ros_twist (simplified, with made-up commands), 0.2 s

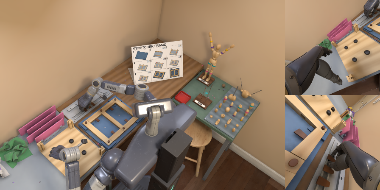R 634 -70 10, 18 0 -98, 1 100 0, 7, tips 15 31 125, 15 63 125, 6 43 74, -10 40 66, -22 39 60. L 348 321 203, 0 0 -100, -100 0 0, 96, tips 15 12 123, 21 -106 124, 4 -106 125, -13 -107 122, -28 -104 102. Base. Camera -335 658 1571, 37 -54 -76, -76 -64 9

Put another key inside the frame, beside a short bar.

right_twist: {linear: {x: 0.000, y: 0.000, z: 0.000}, angular: {x: 0.00, y: 0.00, z: 0.00}}
right_gripper: {position: 0.001}
right_thumb: {thumb_x: 0.000, thumb_y: 0.017, thumb_z: 0.000}
right_index: {index_x: 0.006, index_y: -0.010, index_z: 0.001}
right_middle: {middle_x: 0.000, middle_y: 0.000, middle_z: 0.000}
right_ring: {ring_x: 0.000, ring_y: 0.000, ring_z: 0.000}
right_little: {little_x: 0.000, little_y: 0.000, little_z: 0.000}
left_twist: {linear: {x: 0.000, y: 0.000, z: 0.000}, angular: {x: 0.00, y: 0.00, z: 0.00}}
left_gripper: {position: 0.096}
left_thumb: {thumb_x: 0.000, thumb_y: 0.000, thumb_z: 0.000}
left_index: {index_x: 0.000, index_y: 0.000, index_z: 0.000}
left_middle: {middle_x: 0.000, middle_y: 0.000, middle_z: 0.000}
left_ring: {ring_x: 0.000, ring_y: 0.000, ring_z: 0.000}
left_little: {little_x: 0.000, little_y: 0.000, little_z: 0.000}
cmd_vel: {linear: {x: 0.000, y: 0.000}, angular: {z: 0.00}}
